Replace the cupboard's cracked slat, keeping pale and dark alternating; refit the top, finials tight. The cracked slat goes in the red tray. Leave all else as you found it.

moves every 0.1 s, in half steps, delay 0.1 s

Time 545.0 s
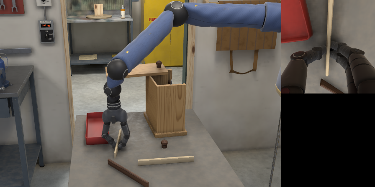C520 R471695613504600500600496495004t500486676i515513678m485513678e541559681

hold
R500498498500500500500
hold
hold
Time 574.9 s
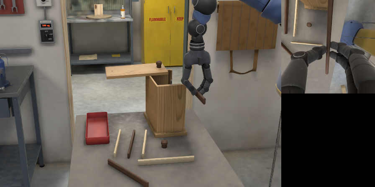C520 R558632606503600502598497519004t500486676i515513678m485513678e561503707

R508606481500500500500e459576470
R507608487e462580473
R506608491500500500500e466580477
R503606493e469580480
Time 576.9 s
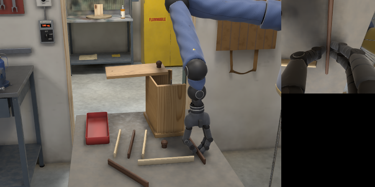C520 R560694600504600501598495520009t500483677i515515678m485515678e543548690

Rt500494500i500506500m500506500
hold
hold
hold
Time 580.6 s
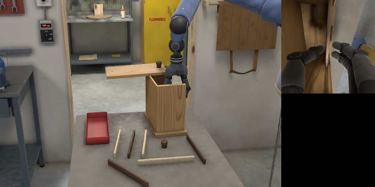C520 R542661674500600500598500520022t500477677i515521678m485522679e582525762

hold
R501514496
R501532494
R501536496
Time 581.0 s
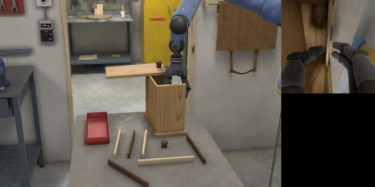C520 R541662674500600500598500520022t500477677i515521678m485522679e582526762

R502532498e491536504
R502518498e497528507
Re501516506
hold
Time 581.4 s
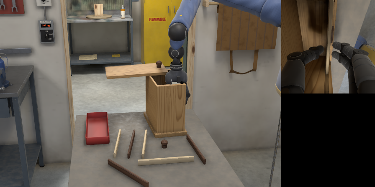C520 R541669673500600500598500520022t500477677i515521678m485522679e579532762

hold
hold
hold
Rt500506500i500494500m500494500
hold
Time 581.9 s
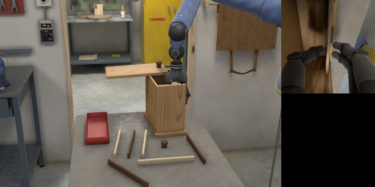C520 R541669673500600500598500520022t500477677i515521678m485522679e579532762

Rt500506500i500494500m500494500
Rt500506500i500494500m500494500
Rt500506500i500494500m500494500
Rt500502499i500499499m500498499
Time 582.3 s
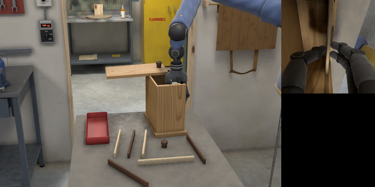C520 R541669673500600500598500520008t500484677i515515679m485515679e579532762

Rt500506497i500495498m500495498
Rt500512495i500491496m500491496
Rt500515493i500488495m500488495
hold
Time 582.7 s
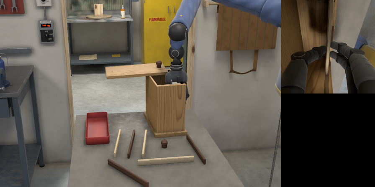C520 R541669673500600500598500520005t500486677i515514678m485514679e579532762

R503484496t500515493i500487495m500487495
R503464496
R503442496
R501422496
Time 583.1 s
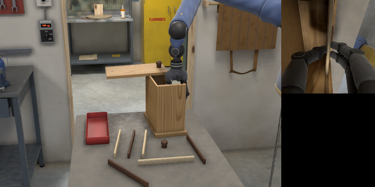C520 R541666673500600500598500520004t500486676i515513678m485513678e581530762

R501412496e526450505
R501410496e528448503
R501408496e529452506
R501406496e529456506
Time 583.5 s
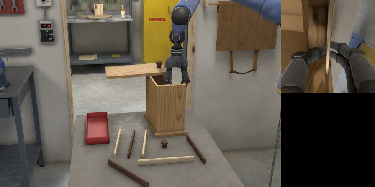C520 R541648673500600500598500520004t500486676i515513678m485513679e586519764

R501408496e530456504
R501410496e530458504
R491406494e527458499
R475402491e518456489
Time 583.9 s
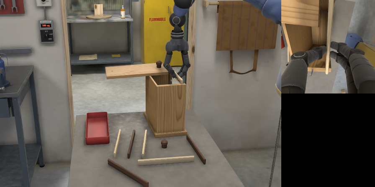C520 R541628673500600500598500520004t500486676i515513678m485513678e593509764

R452412487e503460474
R426430484e483470460
R406454480e465482449
R398474479500502500500e455492445
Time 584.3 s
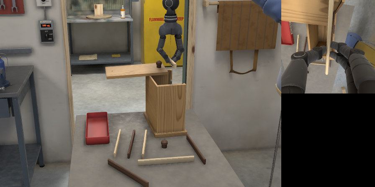C520 R531610671500600500598500520004t500486676i515513678m485513678e594499758

R396488478e450500442
R396496480502502502500e448506439
R396502480501502504500e447512437
R396510480501502504500e443518434
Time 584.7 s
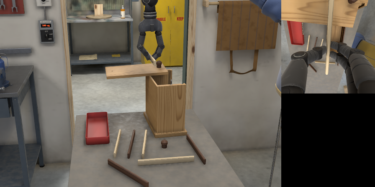C520 R510606667502600500598499518004t500486676i515513678m485513678e583498744

R398516481e442522430
R396522480502502502500e443528426
R398526479501504504500e443534424
R398530479
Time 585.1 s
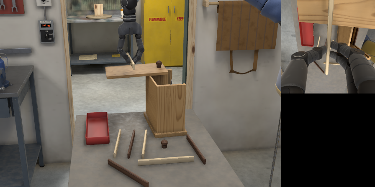C520 R484610662502600500599499517004t500486676i515513678m485513678e571501728

R404534480501502504500
R406542480
R414556482502502502500
R424570482
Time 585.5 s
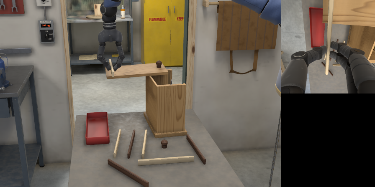C520 R462618658501600499599499515004t500486676i515513678m485513678e558511710

R440584485501502504500
R457596488
R473604493502502502500
R483608495502502502500
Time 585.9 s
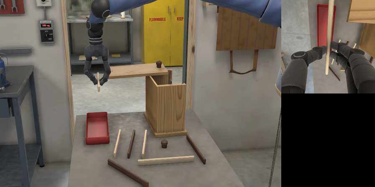C520 R447636654501600499599499514004t500486676i515513678m485513678e549526696

R491610496
R494612497501502504500e479594490
R498606498e483594493
R502604500e486588487
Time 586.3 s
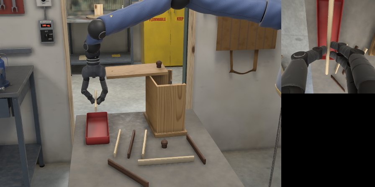C520 R443660653501600500599499512004t500486676i515513678m485513678e544543693

R502588498e490572478
R505564497
R504534499
R504510501
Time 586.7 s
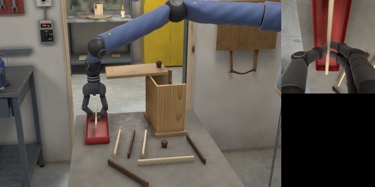C520 R443679653500600500599500512004t500486676i515513678m485513678e543557691

hold
hold
hold
R506510489t500514494m500487494
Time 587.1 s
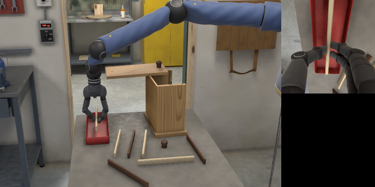C520 R443681653500600500599500512004t500486676i515513678m485513678e543558692

R510524479500498500500
R507538483e495550473
R503544494e494560477
R504540501e497550481
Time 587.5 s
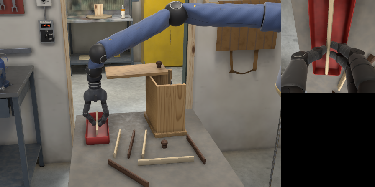C520 R444686650500600499599500513004t500486676i515513678m485513678e542562690

R506528501e497536485
R502506500502500500500e499522486
R502496498
hold
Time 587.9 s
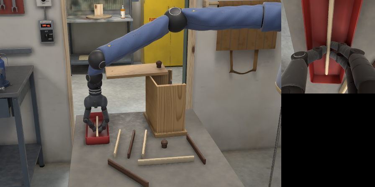C520 R444693651500600500599500513004t500486676i515513678m485513678e542568690

hold
R504500499
hold
hold
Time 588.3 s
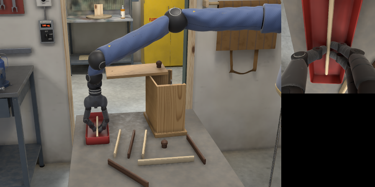C520 R444693651500600500599500513004t500486676i515513678m485513678e542568689

R506496499
hold
hold
hold
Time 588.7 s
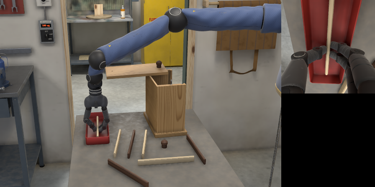C520 R444693651500600500599500513004t500486676i515513678m485513678e542568690

Rt500507498i500493498m500494498
Rt500501500i500499500m500499500
Rt500499500i500501500m500501500
Rt500498499i500503499m500503499
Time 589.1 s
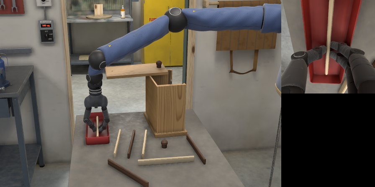C520 R444693651500600500599500513006t500485677i515514679m485514678e542568690

Rt500497499i500504499m500504499
R502498498t500496500i500505500m500505500
Rt500496500i500503500m500503500
Rt500498500
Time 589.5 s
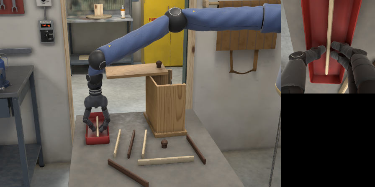C520 R444693651500600500599500513015t500481677i515518678m485518678e542568690

R504488499
R504472499
R502456498
R502442498
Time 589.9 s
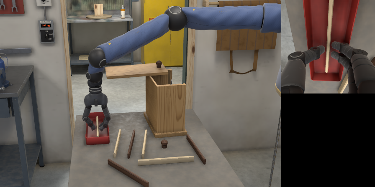C520 R444689651500600500599500513016t500480677i515519678m485519678e542566691

R512428490500494500500
R527414477498482500500
R546414462498472500500
R563428449500466498500
